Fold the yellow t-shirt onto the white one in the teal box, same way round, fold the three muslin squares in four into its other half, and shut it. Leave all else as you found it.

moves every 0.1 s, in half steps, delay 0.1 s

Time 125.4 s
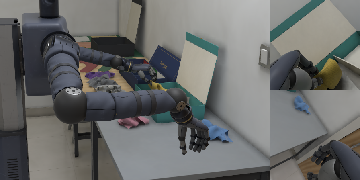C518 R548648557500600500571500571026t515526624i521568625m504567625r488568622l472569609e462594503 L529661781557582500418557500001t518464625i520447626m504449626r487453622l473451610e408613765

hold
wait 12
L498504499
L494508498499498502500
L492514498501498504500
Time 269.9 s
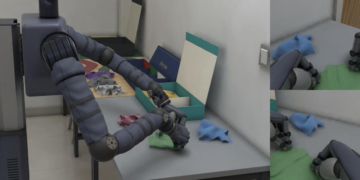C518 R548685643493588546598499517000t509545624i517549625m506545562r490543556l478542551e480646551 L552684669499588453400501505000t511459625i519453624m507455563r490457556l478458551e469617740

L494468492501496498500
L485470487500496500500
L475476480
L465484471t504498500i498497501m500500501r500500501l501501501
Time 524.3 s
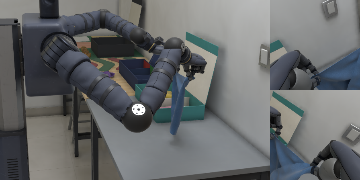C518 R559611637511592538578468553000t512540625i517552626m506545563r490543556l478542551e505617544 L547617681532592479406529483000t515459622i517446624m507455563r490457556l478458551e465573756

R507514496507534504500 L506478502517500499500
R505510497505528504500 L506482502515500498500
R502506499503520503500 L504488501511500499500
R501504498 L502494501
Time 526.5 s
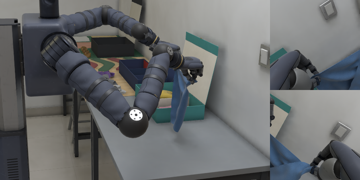C518 R560613636533588533577454544000t512540625i517552626m506545563r490543556l478542551e502621543 L548614682533594489406531486000t515459622i517446624m507455563r490457556l478458551e467569753

R494502505487488467500
R494502505487488467500
R494502505487488467500
R494502505487490467500
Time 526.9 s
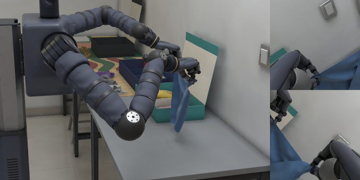C518 R560614637552581528560442556000t512540625i517552626m506545563r490543556l478542551e499623540 L548614682533594489406531486000t515459622i517446624m507455563r490457556l478458551e467569753

R494502505485490466500
R494504505485490466500
R497502503485492468500
R496504505485492468500
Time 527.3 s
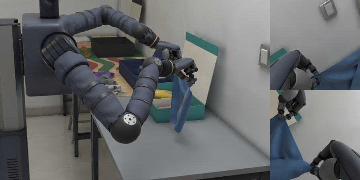C518 R560614638568569524541437566000t512540625i517552626m506545563r490543556l478542551e496624538 L548614682533594489406531486000t515459622i517446624m507455563r490457556l478458551e467569753

R496502505483492466500
R494504505483494468500
R494504505483494468500e492502493
R496504505483494468500
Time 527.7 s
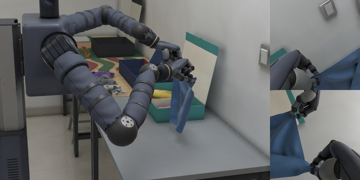C518 R559614639582553520522438576000t512540625i517551626m506545563r490543556l478542551e494625537 L548614682533594489406531486000t515459622i517446624m507455563r490457556l478458551e467569753

R497504503481496467500
R498504501481496467500
R498504501480496469500
R498506501480498469500
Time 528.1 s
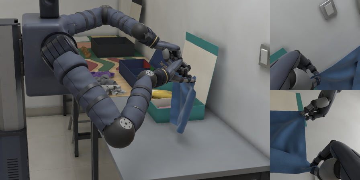C518 R559614639592535516505447584000t512540625i517551626m506545563r490543556l478542551e492627536 L548614682533594489406531486000t515459622i517446624m507455563r490457556l478458551e467569753

R499504502480498469500
R499504502480498469500
R500504500480498469500
R498504499478498468500
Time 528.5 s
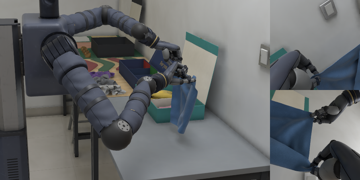C518 R559614640598515514493460591000t511541625i517551626m506545563r490543556l478542551e490629535 L548614682533594489406531486000t515459622i517446624m507455563r490457556l478458551e467569753

R498504499478498470500
R500506500478500470500
R500504500478500470500
R500504500478498470500
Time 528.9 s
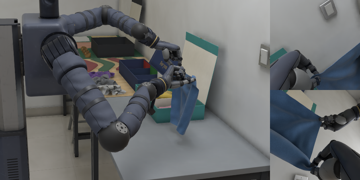C518 R559614640599495513486478597000t511541625i517551626m506545563r490543556l478542551e488629535 L548614682533594489406531486000t515459622i517446624m507455563r490457556l478458551e467569753

R501504498478498470500
R501504498478500470500
R500502500479500473500
R500502500486500483500e503492497
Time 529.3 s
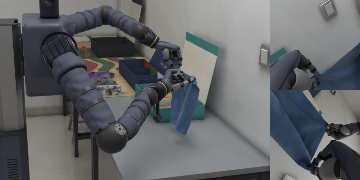C518 R559614640596476517482498598000t511541624i517551626m506545563r490543556l478542551e487630534 L548614682533594489406531486000t515459622i517446624m507455563r490457556l478458551e467569753

hold
hold
R500500500500500500500
hold
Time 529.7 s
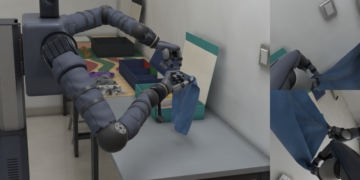C518 R559614639595474517483501598000t511541624i517551626m506545563r490543556l478542551e487629534 L548614682533594489406531486000t515459622i517446624m507455563r490457556l478458551e467569753

hold
R500500500494500492500
R501500498485498481500
R502502499478498475500
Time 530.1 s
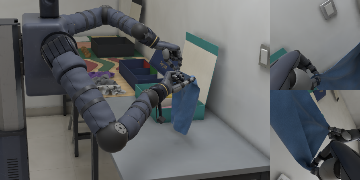C518 R559614639593469519482507598000t511541624i517551626m506545563r490543556l478542551e487629533 L548614682533594489406531486000t515459622i517446624m507455563r490457556l478458551e467569753

R502504499475500472500
R502504499476500470500
R501502498476498470500
R501502498475498472500
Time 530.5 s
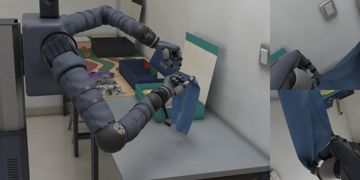C518 R559614640584454527485528595000t511541624i517551626m506545563r490543556l478542551e486629533 L549614682533594489406531486000t515459622i517446624m507455563r490457556l478458551e467569753

R503504497475498472500
R503502497475498472500
R502502499475498472500e502492494
R503500497475498472500
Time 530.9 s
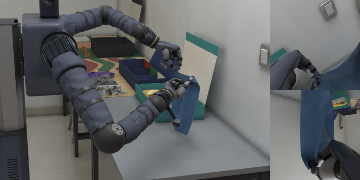C518 R559614639573443537492547588000t510542624i517551626m506545563r490543556l478542551e486628532 L548614682533594489406531486000t515459622i517446624m507455563r490457556l478458551e467569753

R503502497477498472500
R503502497477498472500
R503500497475498472500
R503500497475496473500
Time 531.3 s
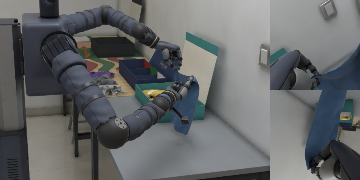C518 R560615639560436549503563578000t510542624i517551626m506545563r490543556l478542551e489622529 L548614682533594489406531486000t515459622i517446624m507455563r490457556l478458551e467569753

R503500497475496473500
R503498497475496472500
R502500499475496472500
R503498497475496472500
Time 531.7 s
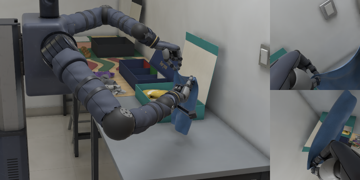C518 R560615639545436562515574565000t510542624i517551626m506545563r490543556l478542551e493614526 L548614682533594489406531486000t515459622i517446624m507455563r490457556l478458551e467569753

R503498497475496472500
R503498497475496472500
R502498499475494472500
R502498499475494472500
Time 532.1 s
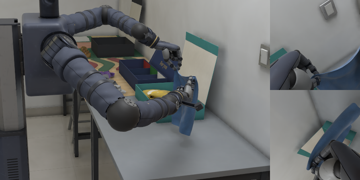C518 R560615639529441575529580552000t509543624i517551626m506545563r490543556l478542551e496606525 L548614682533594489406531486000t515459622i517446624m507455563r490457556l478458551e467569753

R502498499475496472500
R503498497475496472500
R503496497477494472500
R503496497477494472500
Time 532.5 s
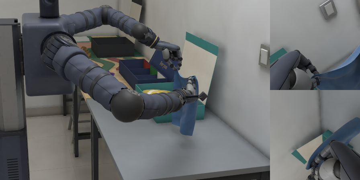C518 R560614639515450586545580539000t509543624i517551626m506545563r490543556l478542551e499598524 L548614682533594489406531486000t515459622i517446624m507455563r490457556l478458551e467569753

R502496499475494473500
R502496501475494473500
R502496501475492472500
R502496499475492472500e513452504
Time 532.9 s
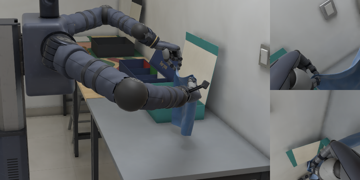C518 R560614639502465594560576527000t509544623i517551626m506545563r490543556l478542551e501590525 L548614682533594489406531486000t515459622i517446624m507455563r490457556l478458551e467569753

R502494499477494472500
R502496501483496480500
R500498500492496491500
R500500500497498497500
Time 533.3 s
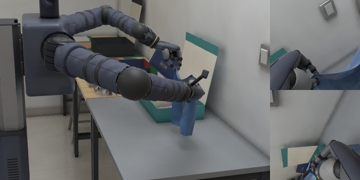C518 R560614639494477597569569521000t509544623i517551625m506545563r490543556l478542551e503584525 L548614682533594489406531486000t515459622i517446624m507455563r490457556l478458551e467569753

hold
hold
hold
hold
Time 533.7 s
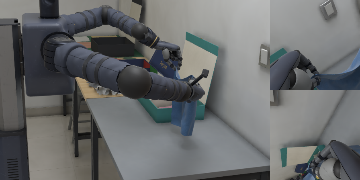C518 R560614639494478597569569520000t509544623i517551625m506545563r490543556l478542551e503584525 L549614682533594489406531486000t515459622i517446624m507455563r490457556l478458551e467569753

hold
hold
hold
hold
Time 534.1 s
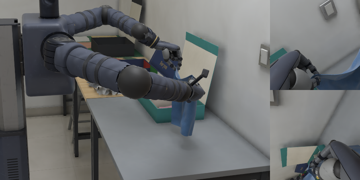C518 R560614639494478597569569520000t509544623i517551625m506545563r490543556l478542551e503584525 L548614682533594489406531486000t515459622i517446624m507455563r490457556l478458551e467569753

hold
hold
hold
hold
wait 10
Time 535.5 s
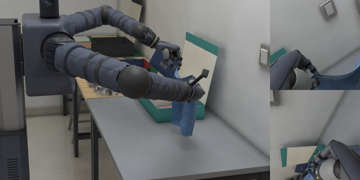C518 R560614639494478597569569520000t509544623i517550625m506545563r490543556l478542551e503584525 L548614682533594489406531486000t515459622i517446624m507455563r490457556l478458551e467569753

hold
hold
hold
hold
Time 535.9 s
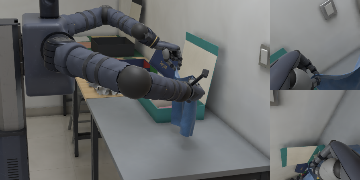C518 R560614639494478597569569520000t509544623i517550625m506545563r490543556l478542551e503584525 L548614682533594489406531486000t515459622i517446624m507455563r490457556l478458551e467569753

hold
hold
hold
hold
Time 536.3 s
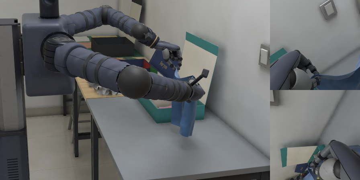C518 R560614639494478597569569520000t509544623i517550625m506545563r490543556l478542551e503584525 L548614682533594489406531486000t515459622i517446624m507455563r490457556l478458551e467569753

hold
hold
R498498501492508500500
R496496501482516497500
